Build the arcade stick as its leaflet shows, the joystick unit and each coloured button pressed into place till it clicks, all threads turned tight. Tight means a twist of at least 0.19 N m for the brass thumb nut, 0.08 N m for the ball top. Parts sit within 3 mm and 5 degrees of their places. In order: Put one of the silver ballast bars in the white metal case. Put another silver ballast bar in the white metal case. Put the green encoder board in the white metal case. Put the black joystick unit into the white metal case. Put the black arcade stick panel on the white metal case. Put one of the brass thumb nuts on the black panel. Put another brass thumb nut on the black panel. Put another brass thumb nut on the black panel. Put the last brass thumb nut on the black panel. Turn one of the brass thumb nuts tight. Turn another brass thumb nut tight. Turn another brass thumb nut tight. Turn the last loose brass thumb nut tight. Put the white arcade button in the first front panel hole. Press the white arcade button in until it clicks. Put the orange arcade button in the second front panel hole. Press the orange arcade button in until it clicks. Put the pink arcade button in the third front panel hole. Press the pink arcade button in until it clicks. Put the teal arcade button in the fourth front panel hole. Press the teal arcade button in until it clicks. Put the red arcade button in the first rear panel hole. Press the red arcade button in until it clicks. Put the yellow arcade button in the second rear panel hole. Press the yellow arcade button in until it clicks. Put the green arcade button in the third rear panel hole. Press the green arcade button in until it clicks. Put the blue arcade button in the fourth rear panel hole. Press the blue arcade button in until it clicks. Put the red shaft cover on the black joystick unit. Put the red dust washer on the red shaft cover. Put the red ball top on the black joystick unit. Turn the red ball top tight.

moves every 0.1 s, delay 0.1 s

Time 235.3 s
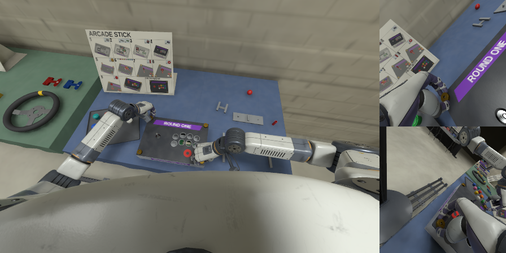C562 R512666290500600499400500510017t514532624i524563625m507564625r490540561l479540555e614603270 L443666350499600500444499417017t516469624i524437625m506437625r490460560l479460554e391616258 E497562

R500500499501555500500r500500497l500500498 L498500501500553499500t500484495i498509497r500499497l500499498
R499500499501555500500 L499500501500555499500
R499499499500558500500t503514495i498491497m499490496r500501498l500501498 L499500502500558500500
R499499499500559500500 L499500502500559500500r499499499l500499499
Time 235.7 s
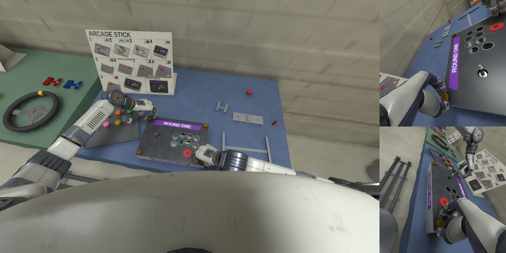C562 R512666290500600500428500569017t514532624i524563625m507564626r490540558l479540553e610614251 L442666350499600500405500468017t516469624i524437625m506437625r491459557l479459552e389610268 E497562

R500500500500560499500e437535437 L499500502499559500500
R500500500500555499500t502508498i499495499m500495498 L499500502499554499500t500491497i499505498m500504498r500499500
R500499499501544499500t500501500i500499500m501500500l500499500 L500499502499544500500t500499500i500501500m500501500r501501500l500501501
R500499499501524499500t499498500i500502500m500503500r500499500l500499501 L500499502500524500500t500502500i500499500m500498500
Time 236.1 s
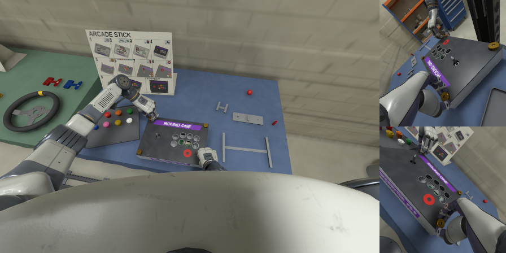C562 R512666290499600500496500600017t515531624i524563626m506564625r490541557l478541552e588627226 L442666351500600500410500543017t516468624i524436625m506436625r490458557l478458552e399604287 E497562

R500499499500499499500t499496500i500504500m500504500 L500499501500499500500t500505500i500497500m500497500
R501500500500475499500m500503500e534492522 L500500500500475500500
R501500500500456500500 L500501499500456501500
R501500500500446500500m501500500r500500502l501500501 L500501499499446500500
